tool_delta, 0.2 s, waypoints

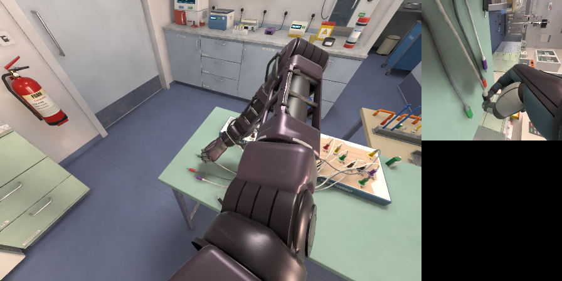R -27 518 380, -63 71 32, -45 0 -89, 2, tips 12 29 103, 13 49 104, 6 37 53, -9 34 48, -18 34 43. Base. Head -56 48. Camera 1413, 0 74 67, 100 0 0

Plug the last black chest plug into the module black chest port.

R493493493501502504499t503516494i503485494m500500500r500500500l500500500 B500500500
